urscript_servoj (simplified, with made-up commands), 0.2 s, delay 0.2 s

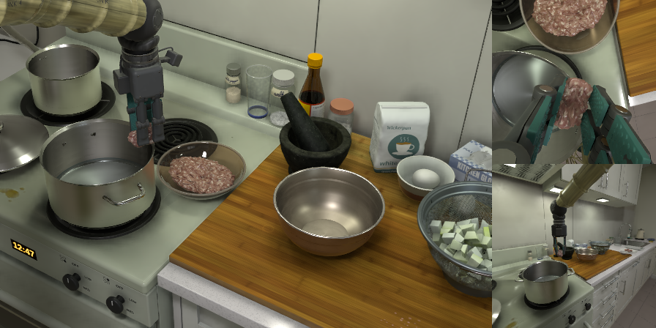R joints 160 -11 6 98 8 -61 42, 717 -81 199, 0 -1 -100, -60 -80 0, 29. Torso joints 527. Camera -198 -758 964, 71 36 -60, 47 -88 2
servoj([2.7891, -0.1851, 0.1022, 1.7087, 0.1473, -1.0618, 0.7306])
rq_move(190)
set_torso([0.527])

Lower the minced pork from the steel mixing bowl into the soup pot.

servoj([2.7484, -0.1664, 0.2867, 1.7350, 0.0504, -0.9811, 0.8352])
